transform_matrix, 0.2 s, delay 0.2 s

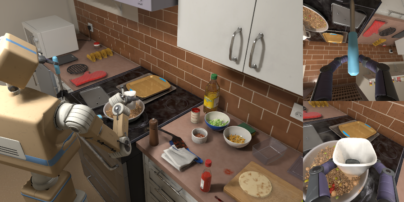R 577 -242 1059, 85 8 -52, 17 -98 13, 62, tips 0 -39 146, 0 40 146. L 517 201 1280, 78 -25 -57, 30 95 0, 22, tips 0 19 145, 0 -19 146. Base. Camera -653 -816 1946, 78 27 -56, 31 -95 -3
right matrix: 0.496 0.171 0.851 0.577 0.197 -0.977 0.081 -0.242 0.846 0.127 -0.518 1.059; gripper: 0.062; thumb: 0.000 -0.039 0.146; index: 0.000 0.040 0.146
left matrix: -0.540 0.303 0.785 0.517 0.173 0.953 -0.249 0.201 -0.824 0.001 -0.567 1.280; gripper: 0.022; thumb: 0.000 0.019 0.145; index: 0.000 -0.019 0.146
base: 0.000 0.000 0.000

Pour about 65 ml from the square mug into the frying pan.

right matrix: 0.472 0.170 0.865 0.578 0.083 -0.985 0.148 -0.239 0.878 0.002 -0.479 1.060; gripper: 0.048; thumb: 0.000 -0.003 0.134; index: 0.000 -0.011 0.126
left matrix: -0.540 0.303 0.785 0.517 0.173 0.953 -0.249 0.201 -0.824 0.002 -0.567 1.280; gripper: 0.007; thumb: 0.000 -0.010 0.130; index: 0.000 0.024 0.118
